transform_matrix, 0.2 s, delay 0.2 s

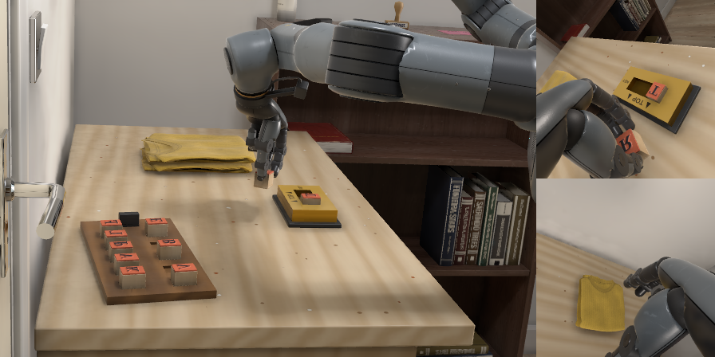R 542 -313 399, 0 0 -100, 100 0 0, 96, tips 17 -13 122, 29 106 123, 6 107 125, -18 107 121. L 553 -15 101, 2 9 -100, 5 99 9, 27, tips 17 -24 123, 25 -68 125, 6 -68 125, -14 -42 56. Camera 210 1409 500, 22 -94 -27, -97 -25 7
right matrix: 0.000 1.000 0.000 0.542 1.000 0.000 -0.001 -0.313 -0.001 0.000 -1.000 0.399; gripper: 0.096; thumb: 0.017 -0.013 0.122; index: 0.029 0.106 0.123; middle: 0.006 0.107 0.125; ring: -0.018 0.107 0.121
left matrix: -0.999 0.047 0.015 0.553 0.048 0.995 0.089 -0.015 -0.011 0.090 -0.996 0.101; gripper: 0.027; thumb: 0.017 -0.024 0.123; index: 0.025 -0.068 0.125; middle: 0.006 -0.068 0.125; ring: -0.014 -0.042 0.056

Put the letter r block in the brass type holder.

right matrix: -0.001 1.000 0.000 0.542 1.000 0.001 0.000 -0.314 0.000 0.000 -1.000 0.398
left matrix: -0.751 0.655 0.085 0.518 0.661 0.745 0.089 -0.078 -0.005 0.122 -0.992 0.098; gripper: 0.013; thumb: 0.017 -0.037 0.120; index: 0.024 -0.062 0.123; middle: 0.006 -0.062 0.123; ring: -0.013 -0.043 0.056
